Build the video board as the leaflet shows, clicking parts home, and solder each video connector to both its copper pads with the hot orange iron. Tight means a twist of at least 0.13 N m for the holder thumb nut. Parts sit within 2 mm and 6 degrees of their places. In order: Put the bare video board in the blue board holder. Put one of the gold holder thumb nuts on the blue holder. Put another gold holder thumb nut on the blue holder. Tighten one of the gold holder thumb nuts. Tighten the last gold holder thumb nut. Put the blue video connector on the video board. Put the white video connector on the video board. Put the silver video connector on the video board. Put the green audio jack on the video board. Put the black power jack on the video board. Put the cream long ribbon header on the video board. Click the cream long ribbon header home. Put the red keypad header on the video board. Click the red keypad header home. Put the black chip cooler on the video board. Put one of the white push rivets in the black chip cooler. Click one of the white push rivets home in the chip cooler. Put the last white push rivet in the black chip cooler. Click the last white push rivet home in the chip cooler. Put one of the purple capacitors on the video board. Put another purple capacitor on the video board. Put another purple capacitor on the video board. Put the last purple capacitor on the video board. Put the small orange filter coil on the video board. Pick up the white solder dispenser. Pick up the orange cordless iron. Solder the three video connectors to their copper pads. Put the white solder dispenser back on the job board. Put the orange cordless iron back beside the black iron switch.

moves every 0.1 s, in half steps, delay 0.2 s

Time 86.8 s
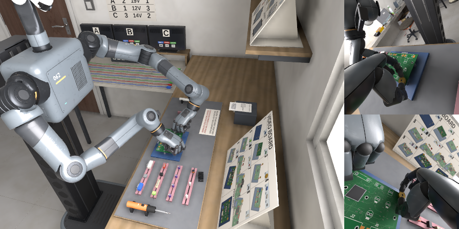C538 R490701442500600500592500461005t518530607i525559609m506545563r486543557e400662390 L500702477500600500580500559005t517469607i525440609m506455564r486457556e459626542

R500500498500482500500t500498500i500502499e502492475 L500500498500484500500t500502500i500497500
R502498500500464500500t499497500i500503499 L502498498500468500500t500504501i501497500
R502498502500440500500t500495501i501506500m500499505r500499504 L502498502500444500500t500505501i501497500
R501500506500416502500t500497500i501504500m500498507r500499505 L501498506500418500500t500503500i500497500m500500501r500500501
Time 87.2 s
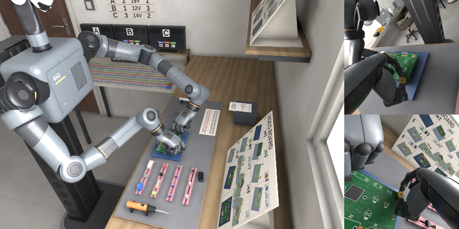C538 R490701441500600500594500465009t518528608i525562609m506545563r486543557e400661388 L500702476500600500578500563009t517471607i525438609m506455564r486457556e458626542

R501500506502400502500t500500499m500499507r500499505e512450419 L501500506500404500500t500500499m500501505r500501505e457484577
R501498506502394500500t500502499m500500506r500499505 L501500504500400500500i500498500m500500506
R502498502502398500500r500499505 L503502504500400498500m500500506r500501505
R502498502504406501500m500500503 L500502502500410498500m500500506r500501505e454498549
